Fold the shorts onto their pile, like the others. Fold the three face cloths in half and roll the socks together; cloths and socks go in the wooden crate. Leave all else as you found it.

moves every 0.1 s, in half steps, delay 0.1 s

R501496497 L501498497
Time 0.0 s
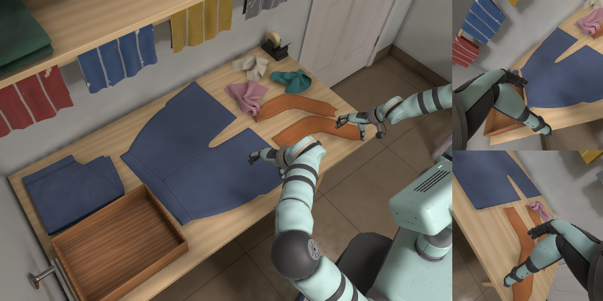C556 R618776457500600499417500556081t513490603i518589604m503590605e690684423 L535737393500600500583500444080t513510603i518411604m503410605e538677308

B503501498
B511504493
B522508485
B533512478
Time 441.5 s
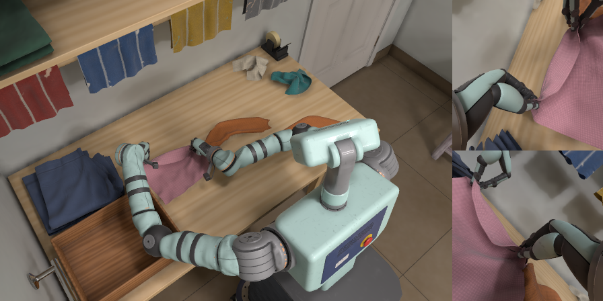C556 R473800452460582540442443558000t513533606i518542605m503540605e575772449 L432796437497600502497501400000t513470605i518460605m503463605e457766348

R508484498 L519480472500488504500
R511486494 L521482467498486505500
R511486492 L525482462499486503500
R515486490 L531484459500486504500
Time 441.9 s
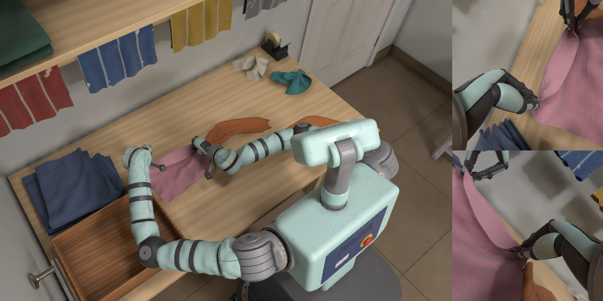C556 R474797452460582540442443558000t513533606i518542605m503540605e575772450 L435792430493600501508501400000t514470605i518460605m503463605e455766339

R517488489 L531488457498484505500
R516492487 L531492459498484505500
R516496487 L530494462500486504500
R518500486 L528502463499488503500
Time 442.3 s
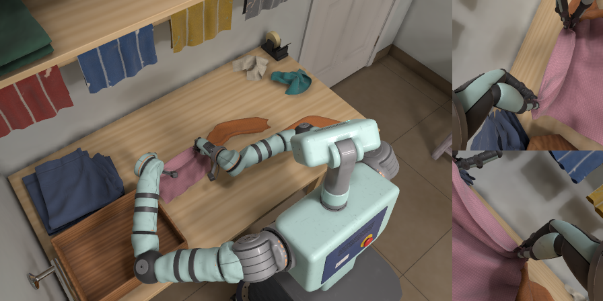C556 R477795449460582540442443558000t513533606i518542605m503540605e577774450 L441790421489599500519502402000t514470605i518460605m503463605e454765328

R517502485e504506500 L528510463497488504500
R516506483m502488493e504506500 L527516466497490506500
R519510484e507510496 L526520468498490505500
R519510484 L524522472497490504500
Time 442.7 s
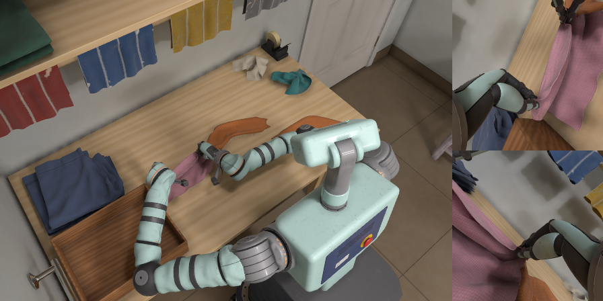C556 R481797446460582540442443558000t513533606i518542605m503540605e578776450 L447793413485599498528502404000t514470605i518460605m503463605e454765320

R517512485 L521522475497490504500i496523487
R515514485 L518524479497492504500
R514516488 L518524482497494504500
R513518491 L515522485497494504500
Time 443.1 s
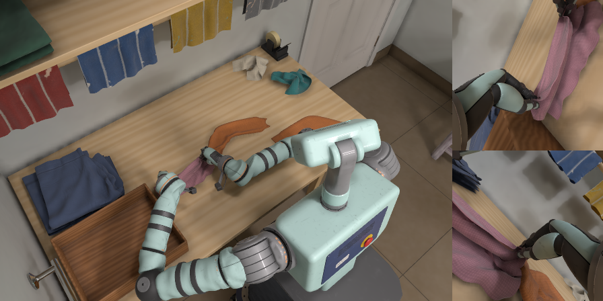C556 R484800442459582540442443558000t513533606i518542605m503540606e580779449 L451799408483598495534502406000t514470605i518460605m503463605e456768316

R511518492 L511522487497494504500
R509518491 L510522488499496503500
R508518494 L509518491499498503500
R507510496 L506508495499498503500
